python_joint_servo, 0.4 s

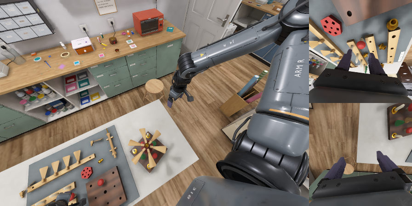R joints -30 128 9 126 -50 12 143, 370 -385 297, 0 0 -100, 0 100 0, 94. L joints -12 18 -1 115 35 -85 18, 413 408 128, 30 30 -91, -70 71 0, 50. Torso joints 584. Base. Camera 209 -47 861, 37 -35 -86, -69 -72 0
right.servo_j([-0.529, 2.231, 0.159, 2.194, -0.875, 0.204, 2.502])
right.gripper.move(0.094)
left.servo_j([-0.211, 0.308, -0.026, 2.010, 0.603, -1.490, 0.306])
left.gripper.move(0.050)
torso.move(0.584)
base.move(0.000, 0.000, 0.000)

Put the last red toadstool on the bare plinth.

left.servo_j([-0.191, 0.216, 0.035, 1.905, 0.557, -1.386, 0.256])
